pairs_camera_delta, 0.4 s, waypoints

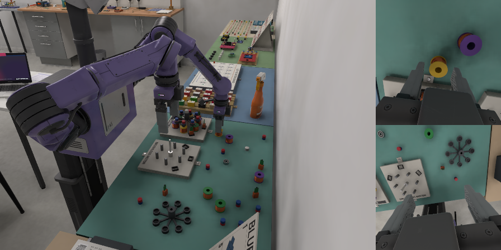R -58 -15 826, 1 85 53, -26 51 -82, 94. L 150 8 1282, 1 85 53, -27 51 -81, 52. Base. Camera 732, -1 -85 -53

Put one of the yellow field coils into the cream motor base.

R: position x=+0 y=+0 z=+0 | L: position x=+0 y=+23 z=+14 rotation rx=-0.2 ry=+0.0 rz=+0.1 | base forward=+0 left=+0 turn_left=+0.0
